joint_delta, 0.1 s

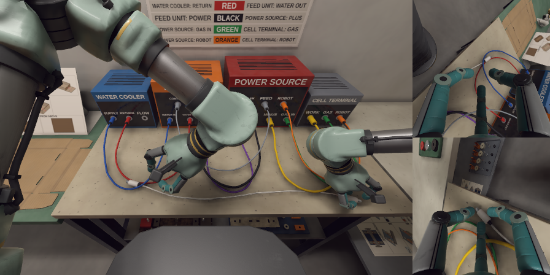R joints 107 56 -131 125 124 -129 40, 342 -441 48, -18 -62 -77, 21 74 -64, 27, tips 0 -22 146, 18 11 146, -18 10 146. L joints 125 0 -116 120 153 -113 42, 345 107 169, 9 63 -77, 11 76 64, 33, tips 0 25 146, 21 -12 146, -22 -12 147. Torso joints 341. Base. Head 0 45. Camera 107 -2 529, 71 0 -71, 0 -100 0

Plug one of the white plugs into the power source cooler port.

R450494516446463523476497t500502499i498499499m502499499 L500500500501500500500501t500500500i500500500m500500500
